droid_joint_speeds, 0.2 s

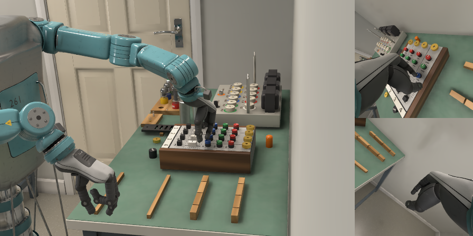R joints 79 75 -81 121 52 -61 55, 484 -333 133, 0 0 -100, 100 -1 0, 12, tips 15 28 124, 15 66 125, 6 44 75. L joints 87 5 -83 51 53 -99 112, 619 117 107, -6 -16 -99, -37 -91 17, 11, tips 15 -28 124, 15 -65 125, 6 -43 74. Torso joints 305. Base. Camera 855 -1104 643, -23 91 -36, 97 22 -6

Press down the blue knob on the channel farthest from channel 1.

[0.00, -0.01, 0.00, -0.02, 0.01, 0.00, -0.01, 0.88, 0.000, 0.000, 0.000, 0.000, 0.000, 0.000, 0.000, 0.000, 0.000, -0.06, -0.05, -0.01, -0.11, -0.04, 0.08, -0.02, 0.87, 0.000, 0.000, 0.000, 0.000, 0.000, 0.000, 0.000, 0.000, 0.000, -0.001, 0.000, 0.000, 0.00]
